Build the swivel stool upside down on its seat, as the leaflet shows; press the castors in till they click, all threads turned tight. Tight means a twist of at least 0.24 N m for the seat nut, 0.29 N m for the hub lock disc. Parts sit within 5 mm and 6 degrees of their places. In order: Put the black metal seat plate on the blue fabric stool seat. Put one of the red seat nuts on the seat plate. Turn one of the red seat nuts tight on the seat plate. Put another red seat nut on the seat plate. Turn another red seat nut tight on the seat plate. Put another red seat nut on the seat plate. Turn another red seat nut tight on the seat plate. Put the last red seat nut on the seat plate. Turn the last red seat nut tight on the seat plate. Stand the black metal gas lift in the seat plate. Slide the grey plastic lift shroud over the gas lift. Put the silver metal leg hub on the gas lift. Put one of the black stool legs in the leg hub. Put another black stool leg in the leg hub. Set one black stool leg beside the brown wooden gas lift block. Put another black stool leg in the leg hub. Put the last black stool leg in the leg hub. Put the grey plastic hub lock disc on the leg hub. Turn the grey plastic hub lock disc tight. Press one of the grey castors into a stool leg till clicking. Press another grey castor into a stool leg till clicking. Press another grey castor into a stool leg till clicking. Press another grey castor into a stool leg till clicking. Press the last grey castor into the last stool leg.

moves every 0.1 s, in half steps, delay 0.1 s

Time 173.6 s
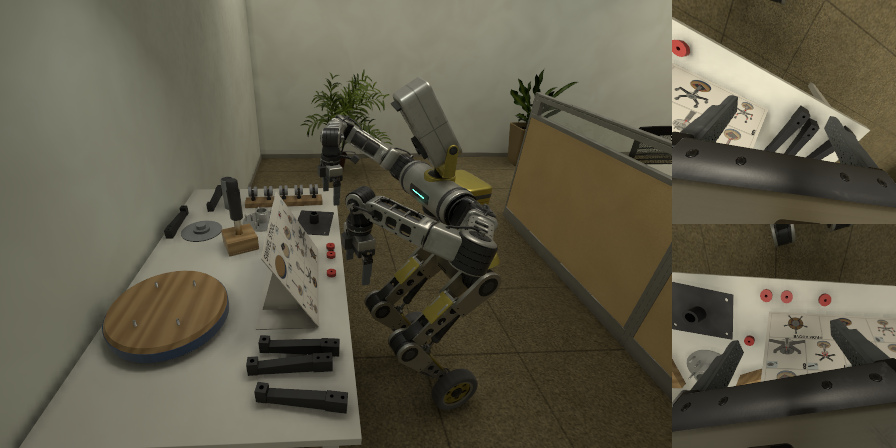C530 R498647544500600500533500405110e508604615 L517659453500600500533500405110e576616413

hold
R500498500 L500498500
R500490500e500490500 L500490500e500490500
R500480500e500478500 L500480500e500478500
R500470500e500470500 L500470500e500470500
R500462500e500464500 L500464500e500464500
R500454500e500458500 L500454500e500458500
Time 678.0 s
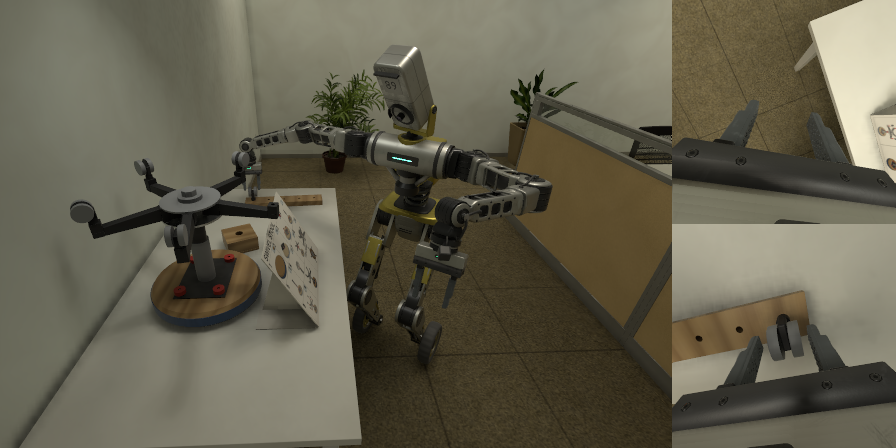C530 R400694655501600494401500489056e469619650 L558651413483594471415501552062e630605465

R500546497
R500524500
hold
R500500500
hold
R500500500499500499460
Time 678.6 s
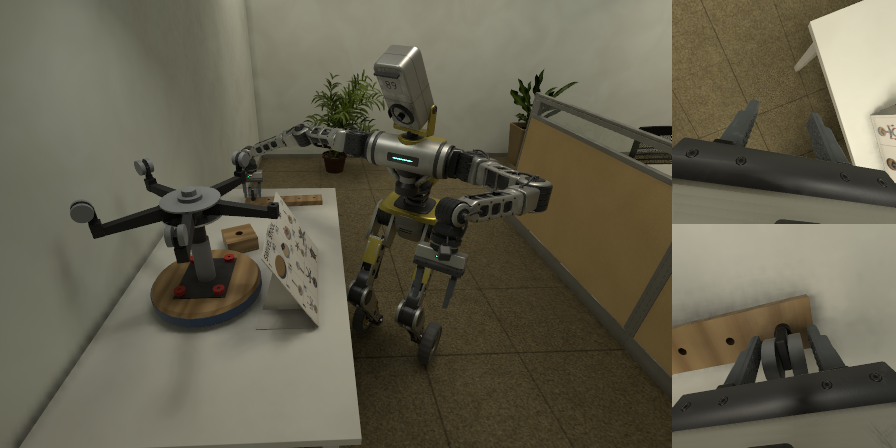C530 R400702655501600494401500489056e466621647 L558651413483594471415501552062e630605465

R500500500499500499460
R500500500500500500460
R500500500500498500490
R500500500500498500490
R500500500500500500490
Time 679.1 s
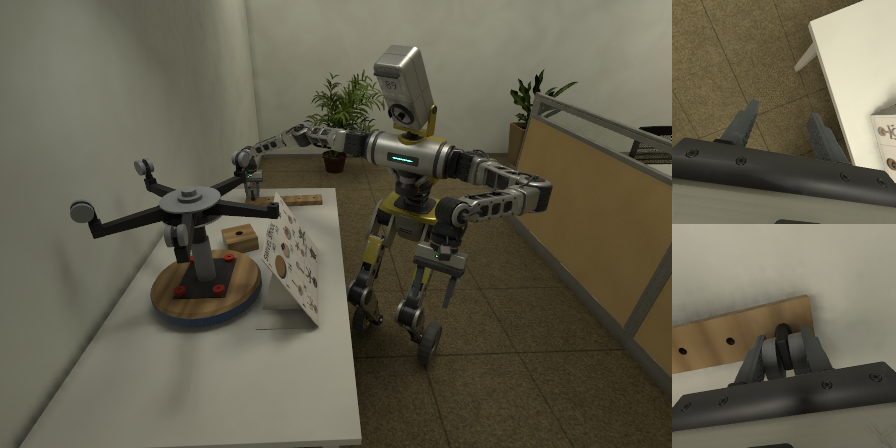C530 R400702655501600493401500488040e466621646 L558651413483594471415501552062e630605465

hold
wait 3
R501466501
R499428501500498500500
R495410485500478500500e516482518
R488408459501452499500e507488504
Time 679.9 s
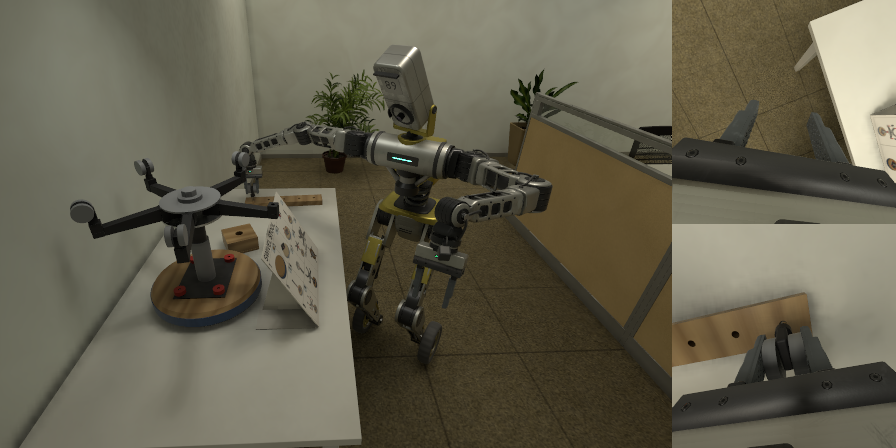C530 R400694655501600493401500488040e468619649 L558651413483594471415501552062e630605465

R483414438501440499500
R481422426500438500500
R481426420500436500500
R481428420500436500500
R480428419500438500500
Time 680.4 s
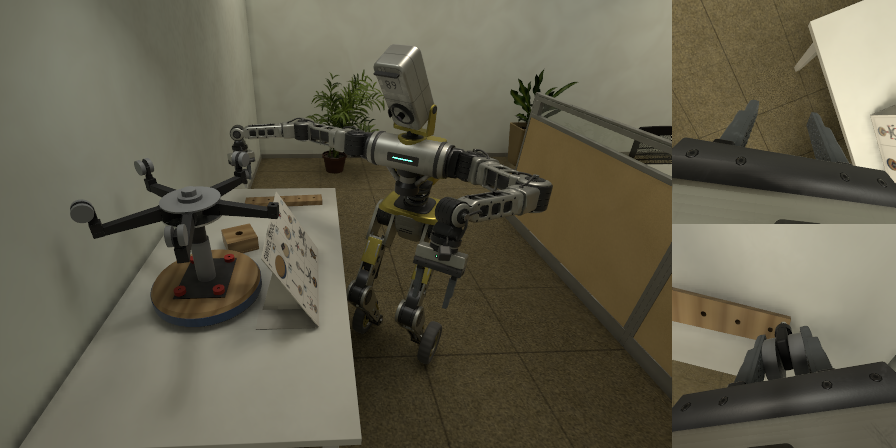C530 R396671639504600495421500439040e466615647 L558651413483594471415501552062e630605465

R478428420501440501500
R480428422501438501500
R480428422500438500500
R481428420500438500500
R482428419500438500500
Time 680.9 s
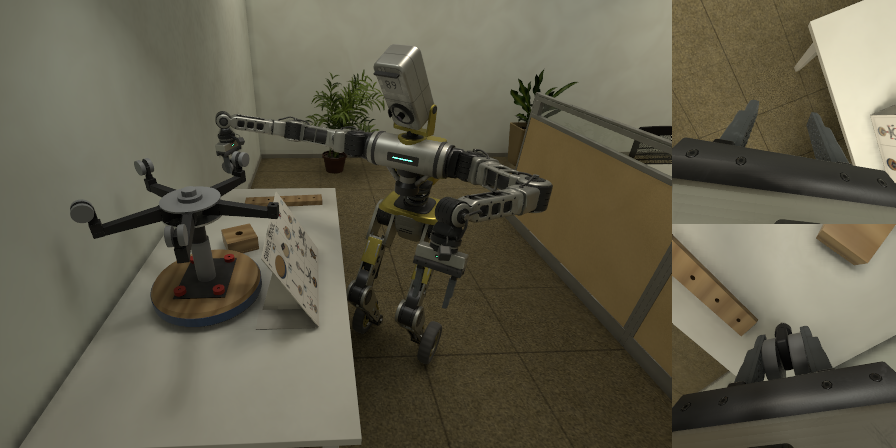C530 R390651617505600499468500405040e456612633 L558651413483594471415501552062e630605465

R487430417500438500500
R491434413501438501500
R495438411500438503500e487452431
R501440411499438501500e494444432
R508442409499440501500e499448434
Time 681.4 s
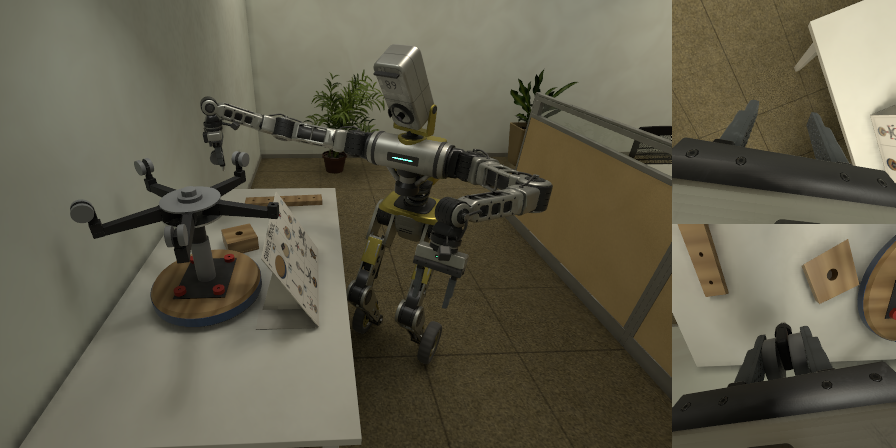C530 R387632593505600502527501404040e449603612 L558651413483594471415501552062e630605465

R513448406500438500500e504454430
R517452404500438500500e511458432
R524456403499438501500e510462433
R530460403499438501500e512468437
R533464402500438500500e517470434
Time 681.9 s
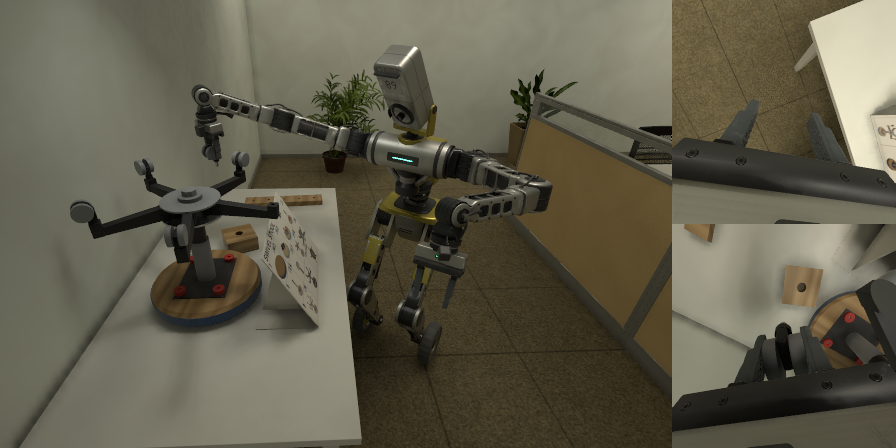C530 R392618567502600504576500435040e451591593 L558651413483594471415501552062e630605465

R536468402500438500500e521472433
R541472402497440500500e521478433
R546474403497440500500e524482435
R548476406500438500500e531482434
R553480407500438500500e530484441
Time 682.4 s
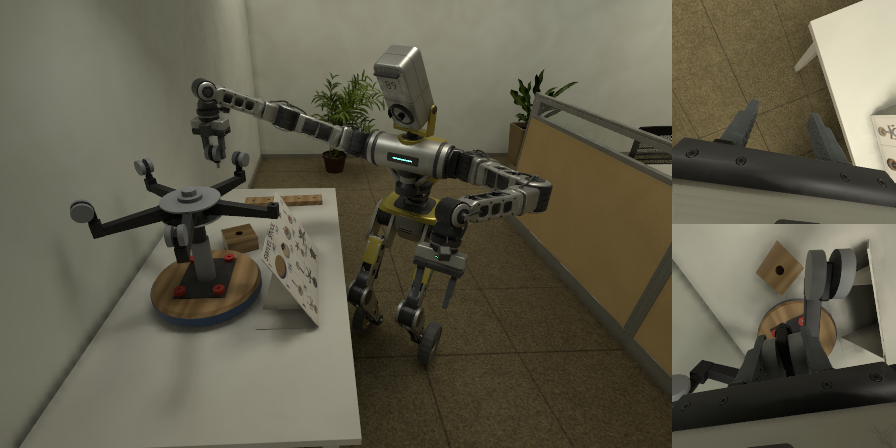C530 R402609540500600503599500489040e457584575 L558651413483594471415501552062e630605465

R560484408499438499500e529488451
R564488412499438499500e527492465
R569492416499438501500e516494474
R575498422499438501500e508496486
R580504427499440499500e508498488
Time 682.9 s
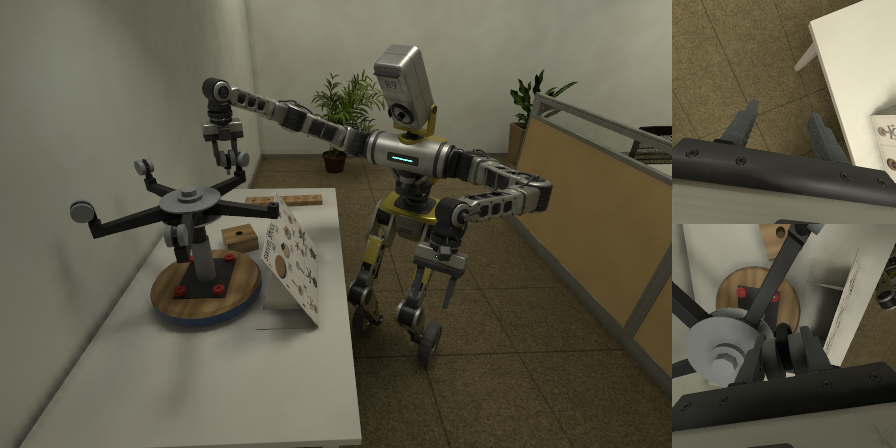C530 R419606516498600503588500547040e464581563 L558651413483594471415501552062e630605465

R586508433499440499500e504498493
R588512437499438499500e504502490
R590516441499438499500e505502483
R591518442500440497500e512504478
R591518442499440499500e516504471
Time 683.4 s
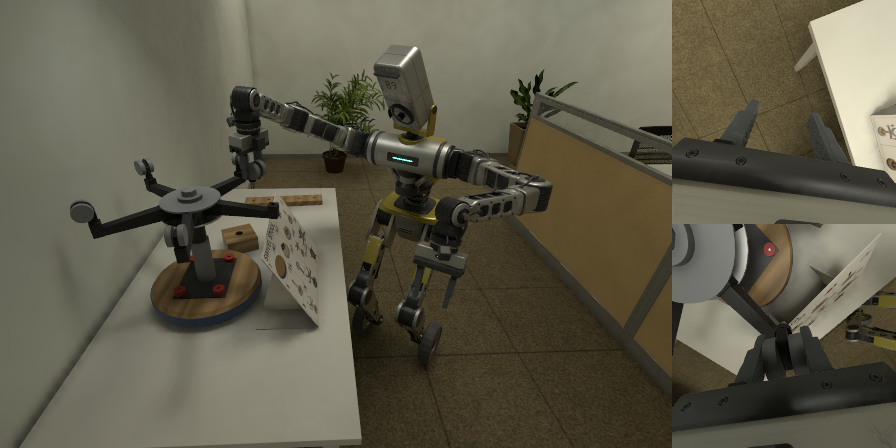C530 R443608497497600501547500588040e466581560 L558651413483594471415501552062e630605465

R588518445499442499500e521504465
R557512465500462500500
R519504488500486500500
hold
hold
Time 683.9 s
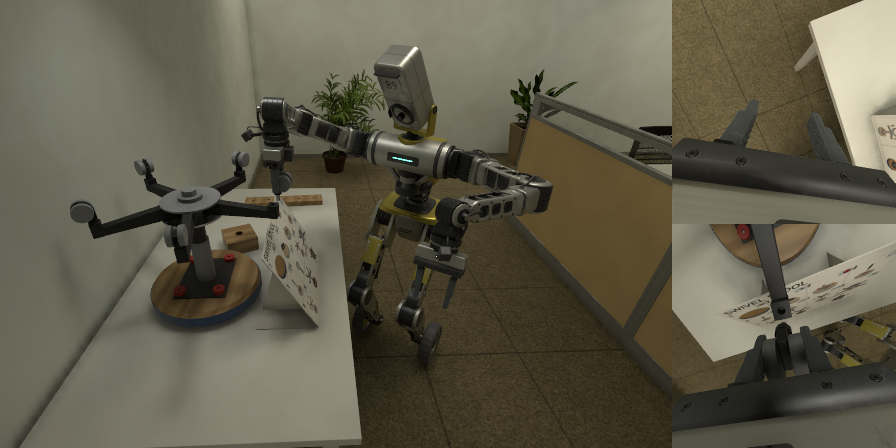C530 R461612486498600500508500600040e470582553 L558651413483594471415501552062e630605465

hold
hold
hold
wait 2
R489498500502500491500
R477498501502500483500
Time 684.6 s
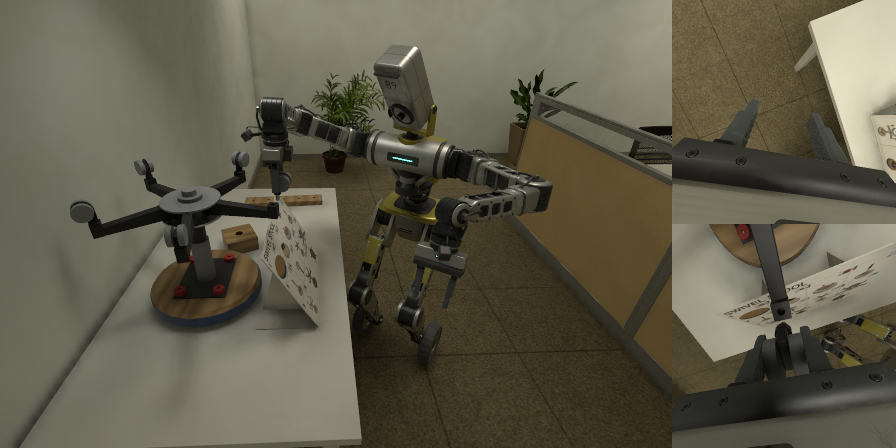C530 R460612486498600500509500600040e470582554 L558651413483594471415501552062e630605465

R479502499501502482500
R483504501501502487500
R492510500501500493500
R497514500
R499514501
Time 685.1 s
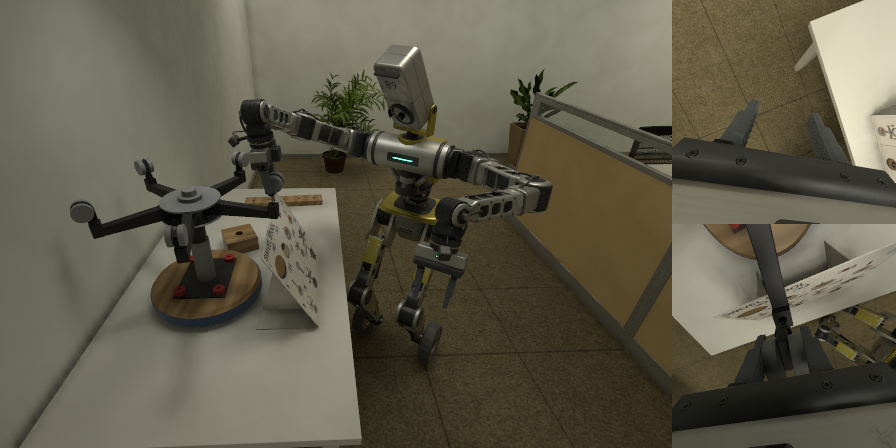C530 R456613486511599501509498600040e473585549 L558651413483594471415501552062e630605465

R500512500
R500512500
R500512500500500503500
R503514500502500510500
R506514500501500514500
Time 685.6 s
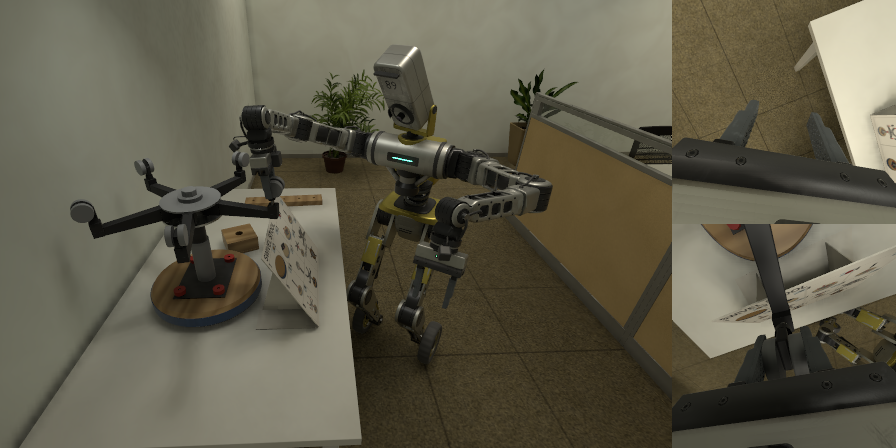C530 R456617487509600502509498600040e470586551 L558651413483594471415501552062e630605465

R504516498499500516500
R503518500499500513500
R503514500499500507500
hold
hold
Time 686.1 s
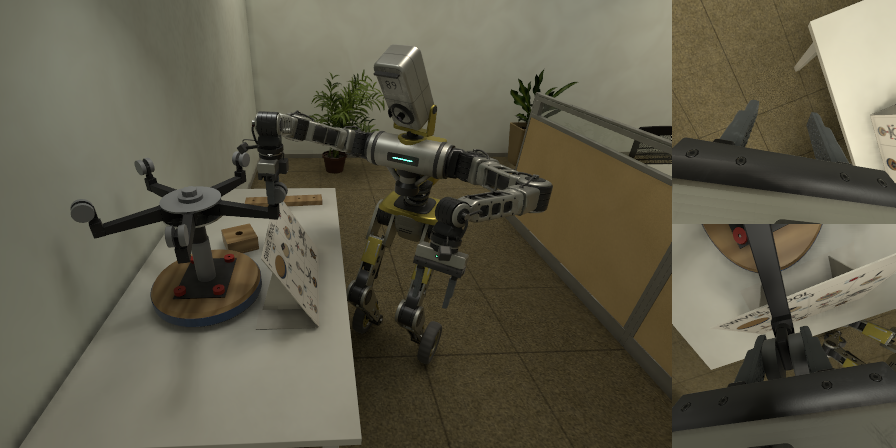C530 R457621486498600501509499600040e467587554 L558651413483594471415501552062e630605465

hold
hold
R503516500500500503500
R507530501502500507500
R508538500502500507500e492506509
R504536498502502507500
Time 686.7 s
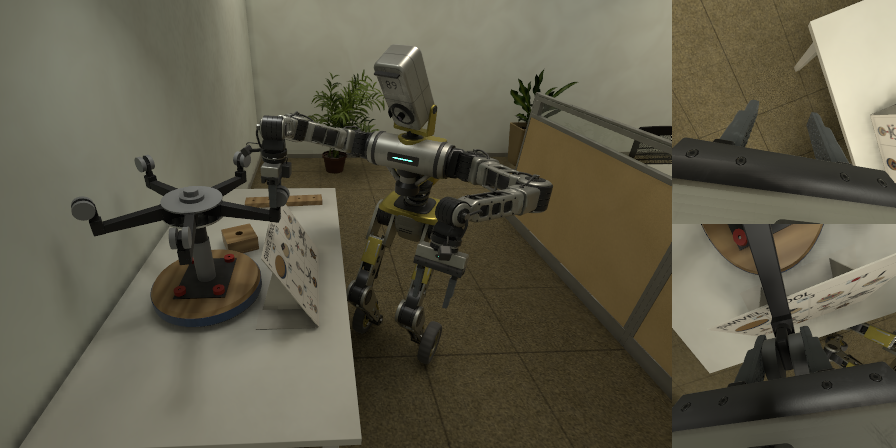C530 R458624486494600502509499600040e466588555 L558651413483594471415501552062e630605465

R500536500500502508500
R497538500500502506500
R494536500501502501500
hold
hold
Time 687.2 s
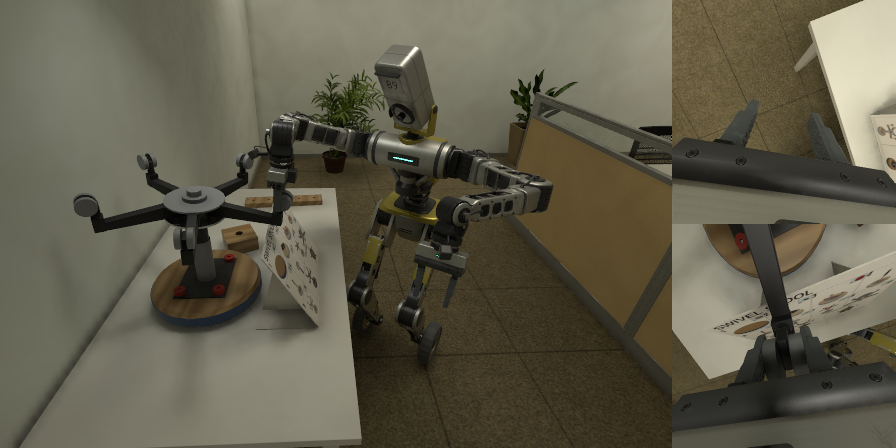C530 R460627486488599501510500600040e466587556 L558651414483594471415501552062e630605465

hold
R492536500
R492540500
R492542500
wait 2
R483516501501500490500
R476494502501500482500
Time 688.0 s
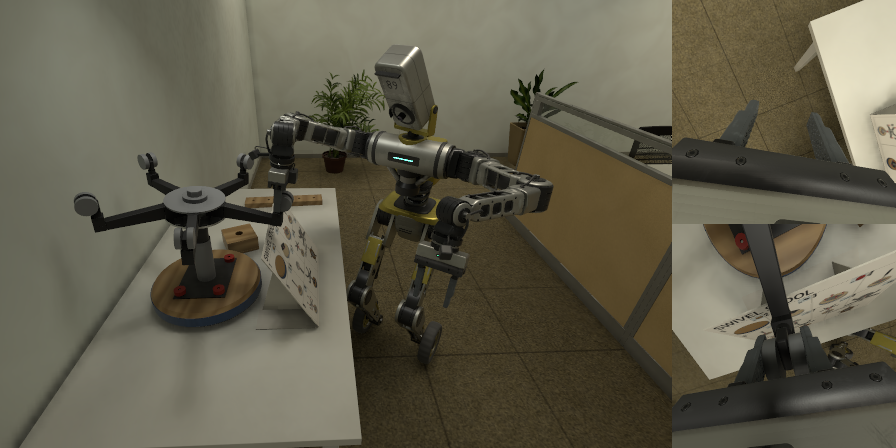C530 R460627486488599501510500599040e465588556 L558651414483594471415500552062e630605465

R473476503501500479500
R476468502499502480500
R485466502498502482500
R486472503499500486500
R493482502
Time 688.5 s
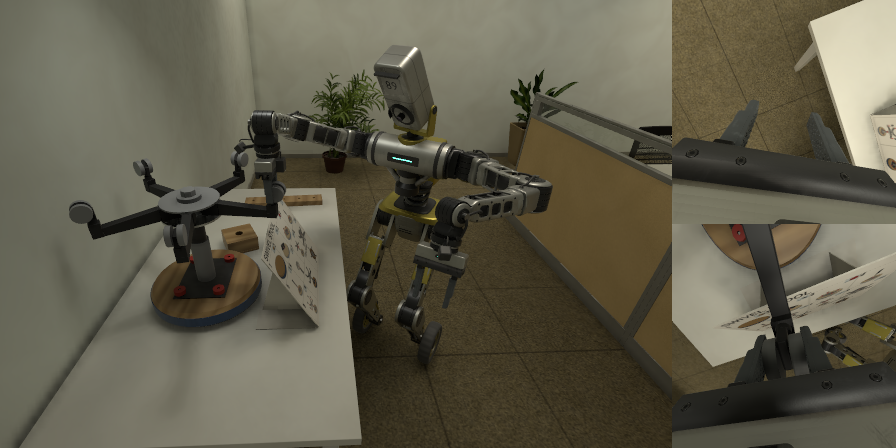C530 R455619486502600500510500599040e468587554 L558651413483594471415501552062e630605465

hold
R503496500
hold
R504500498
R511512497500500506500
R518526495502500510500
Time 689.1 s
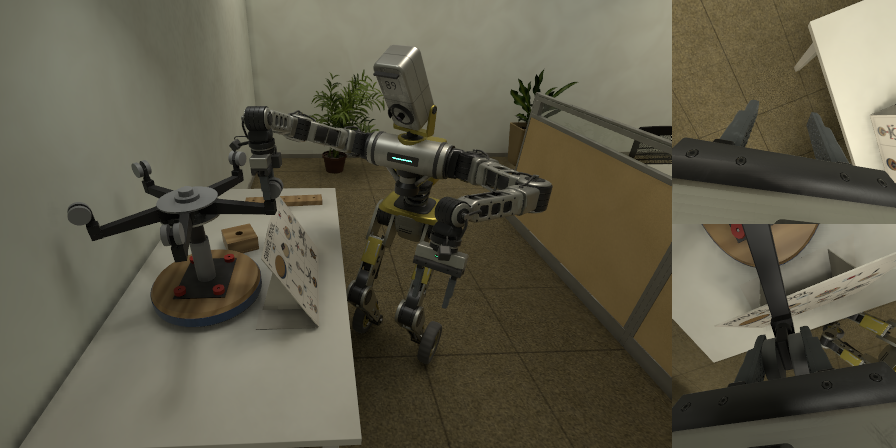C530 R455618486505600500510499599040e469586552 L558651413483594471415501552062e630605465

R513520498
hold
hold
hold
R501504499
R501504499499500499516
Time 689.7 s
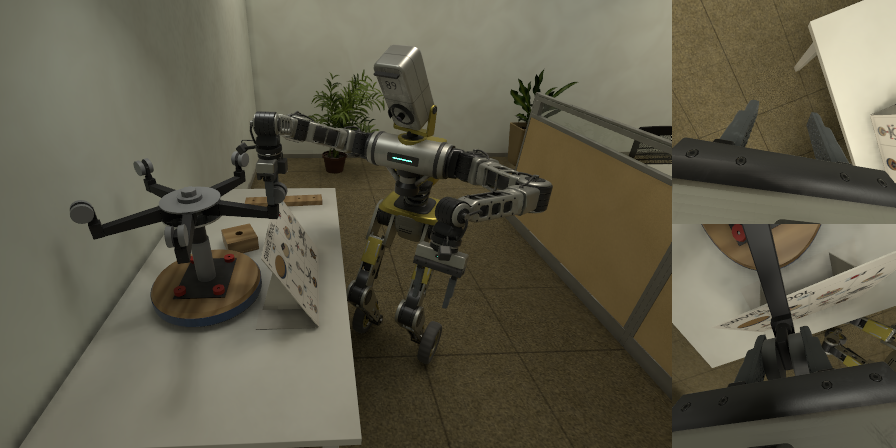C530 R457621486500600501510499599040e467587554 L558651413483594471415501552062e630605465

hold
hold
hold
hold
hold
